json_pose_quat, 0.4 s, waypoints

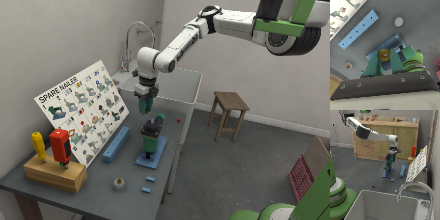R 766 3 180, 0 0 -100, -40 -92 0, 28. Base. Camera 515 729 657, 19 -83 -52, -95 -29 11
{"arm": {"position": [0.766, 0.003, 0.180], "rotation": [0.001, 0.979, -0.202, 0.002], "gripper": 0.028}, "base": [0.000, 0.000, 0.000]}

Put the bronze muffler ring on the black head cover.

{"arm": {"position": [0.721, 0.069, 0.237], "rotation": [0.001, 0.979, -0.202, -0.001], "gripper": 0.018}}
